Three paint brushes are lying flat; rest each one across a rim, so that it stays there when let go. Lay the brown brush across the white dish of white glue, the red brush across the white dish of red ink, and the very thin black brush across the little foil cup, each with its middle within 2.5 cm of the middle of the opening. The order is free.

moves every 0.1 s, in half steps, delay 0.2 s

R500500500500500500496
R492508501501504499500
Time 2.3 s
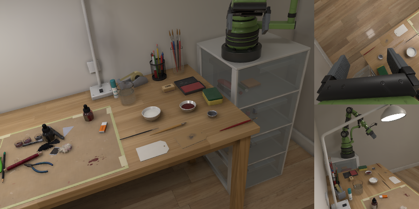C534 R564566437484578440402491515094

R476522500503512500489
R455544500506522500500
R433564500508532499490
R416580501510540498500
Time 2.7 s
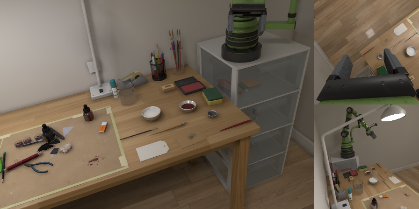C534 R562567437482579441402491518079

R407590503510546498487
R401596503510548498500
R398600503507550498490
R398602503506550500500
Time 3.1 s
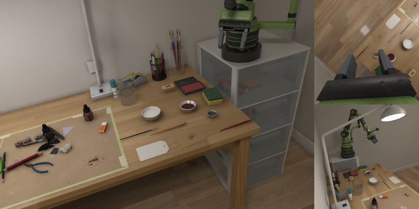C534 R550579437472582450408491537056

R400606502503550500488
R401608503501550499500
R404612503499550499493
R407614503497550500500
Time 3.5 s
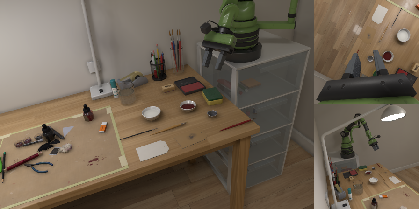C534 R535595437461584461420490559034

R411616501494548500500
R416618501493548502500
R422622500490546502500
R431622500487544502500
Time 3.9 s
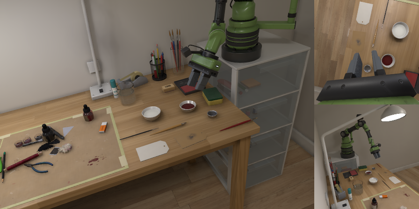C534 R520612437453583471438492578027

R443622501486542504500
R459608501486536504500
R475588502489528503500
R487558499492518501500
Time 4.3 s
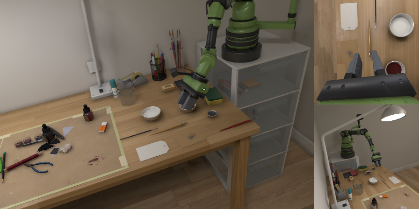C534 R509633437445581479460497592027

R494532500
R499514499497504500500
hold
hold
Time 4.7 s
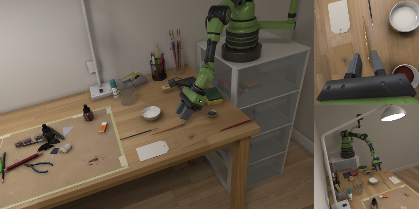C534 R508640437443580481467500595027

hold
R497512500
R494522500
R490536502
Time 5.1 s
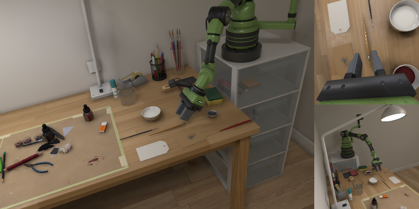C534 R507641437443580480468500595027

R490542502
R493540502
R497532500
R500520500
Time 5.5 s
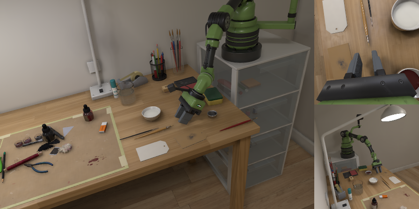C534 R506646437443580481468500595027

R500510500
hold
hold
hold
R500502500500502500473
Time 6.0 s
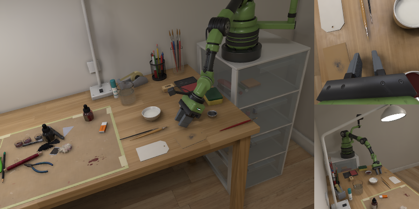C534 R506649437443580481468500595027

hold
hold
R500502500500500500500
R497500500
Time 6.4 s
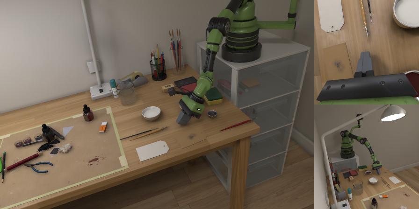C534 R506649437443580481468500595000

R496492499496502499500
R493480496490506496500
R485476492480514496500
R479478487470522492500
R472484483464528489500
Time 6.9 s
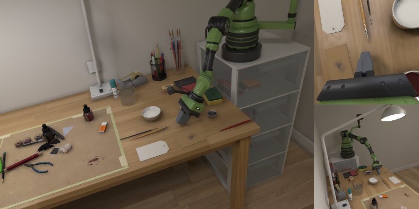C534 R505647437443580480470503595000

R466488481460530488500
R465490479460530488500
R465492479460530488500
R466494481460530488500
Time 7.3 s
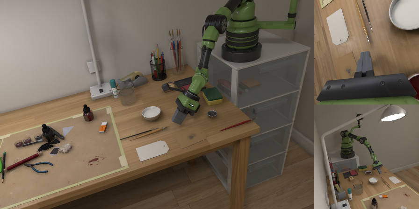C534 R501645435444578473484522596000

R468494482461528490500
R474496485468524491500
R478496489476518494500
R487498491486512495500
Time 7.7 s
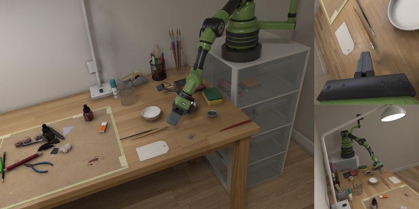C534 R496644432444575465501542591000

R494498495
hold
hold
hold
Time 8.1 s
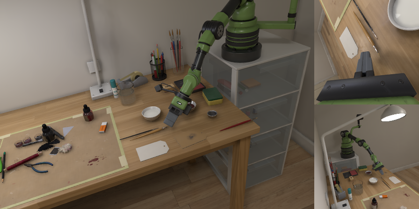C534 R494644430444574463508549587000

hold
R521500503505498497510
R547500504514498491509
R585500506523494486500
R615498509530492484504
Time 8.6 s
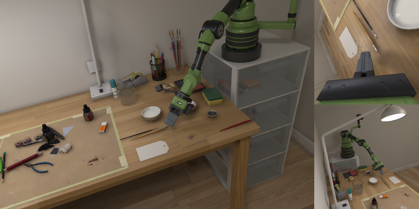C534 R495644431444575464508548587009

R638498510535488485500
R649496512536486489506
R655496512536482492500
R657494513534478495506
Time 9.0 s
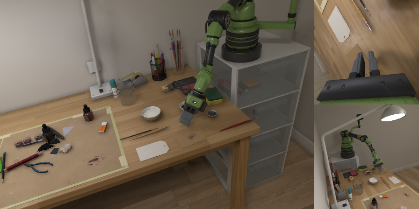C534 R512643431452583473508534594019

R657494513533476499500
R655494512529472504500
R654494511526470507500
R652492509523468510500
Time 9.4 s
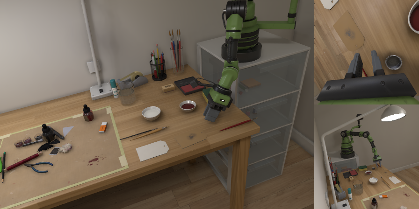C534 R539642433455588484495515599025

R648492508519466512500
R639492506516466512500
R615496506510470509500
R590496505507478507500
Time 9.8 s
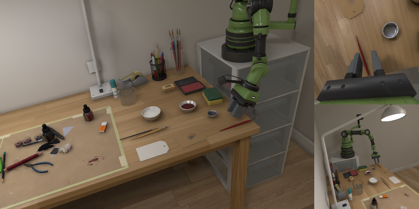C534 R559641434453587486480505598025

R555498504503486505500
hold
hold
hold
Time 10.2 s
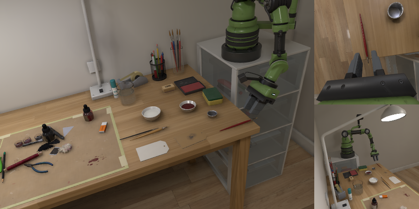C534 R572640435451586484469500595025

hold
hold
R499512499
R494526498
R493540496
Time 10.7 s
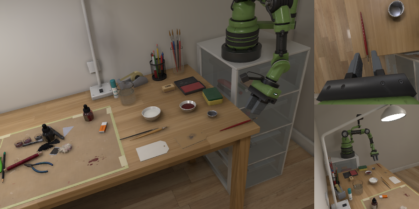C534 R573640435451586483468500595025

R490546496
R494542498
R496534499
R499522499
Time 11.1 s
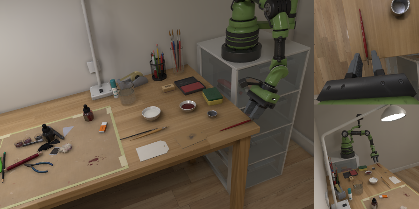C534 R572646434451586483468500595025

hold
hold
hold
R500502500500500500475
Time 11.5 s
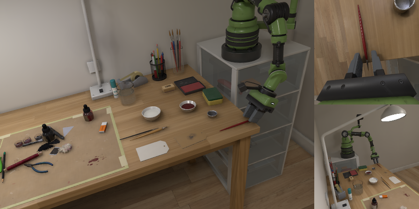C534 R571649434451586483468500595025

hold
hold
hold
hold
R499494499
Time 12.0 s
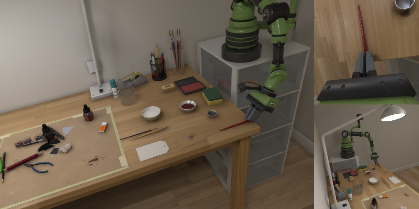C534 R572649434451586483468500595004

R499486499
R499480499
R500480500
R499486501
R500492500
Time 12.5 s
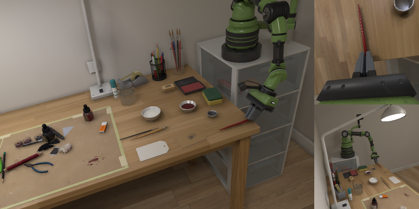C534 R571648434451586483468500595003

hold
hold
R482494500500506497500
R460488497498514493500
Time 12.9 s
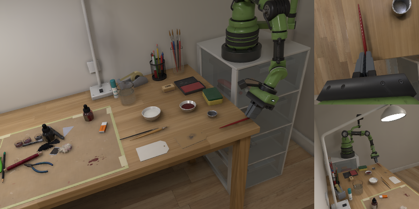C534 R571646434451586483468500595003

R427480494497524489500
R404476490493532483500
R382476489489538482500
R372476485483540483500
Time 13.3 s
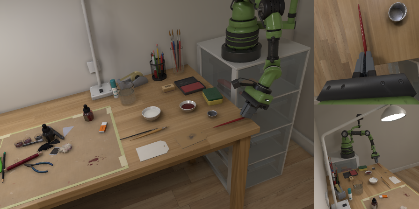C534 R565644433453587486475502597003

R363478485479538484500
R360480483477536487500
R359484481472532489500
R357488480468530493500
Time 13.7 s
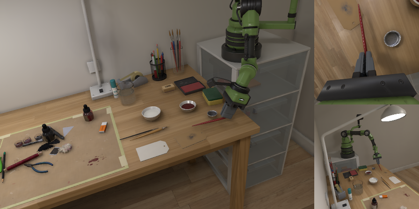C534 R546641431459591488496511599003

R357492480466526496500
R357494480463522502500
R363500480462518506500
R373504481462516509500
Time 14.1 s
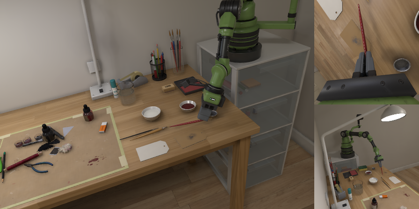C534 R524639429461590480513527595003

R397510483468512512500
R426514487475508510500
R457512491
hold
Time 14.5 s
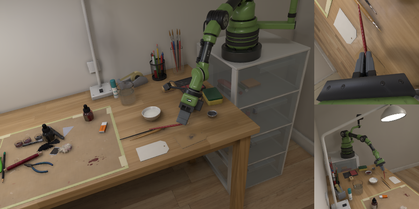C534 R505640426455583467519545588003

hold
R499502499499500501500
hold
hold
